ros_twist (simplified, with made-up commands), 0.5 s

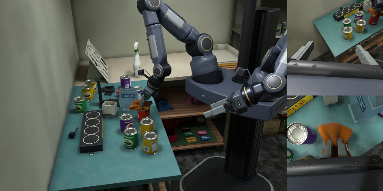R 366 -320 106, 21 -45 -87, -91 -42 0, 12. L 457 152 283, 44 -74 -51, -90 -37 -24, 110. Base. Camera 1189 619 766, -60 -67 -44, -73 68 -4

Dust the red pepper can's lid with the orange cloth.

right_twist: {linear: {x: -0.033, y: 0.010, z: 0.000}, angular: {x: 0.00, y: 0.00, z: 0.00}}
right_gripper: {position: 0.006}
left_twist: {linear: {x: 0.000, y: 0.000, z: 0.000}, angular: {x: 0.00, y: 0.00, z: 0.00}}
left_gripper: {position: 0.110}
cmd_vel: {linear: {x: 0.000, y: 0.000}, angular: {z: 0.000}}
